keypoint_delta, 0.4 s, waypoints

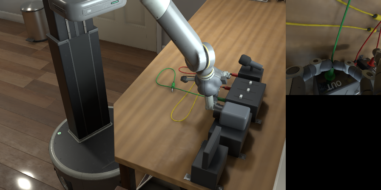R 252 817 1018, 33 89 33, 29 -43 86, 0, tips 0 -15 158, 30 104 172, 0 8 159, -30 102 172. Base. Camera 856, -2 61 79, 100 4 0

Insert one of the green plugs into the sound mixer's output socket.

R515500494500499499500499499t500506497i500499500m500493496r500500500 B500500500
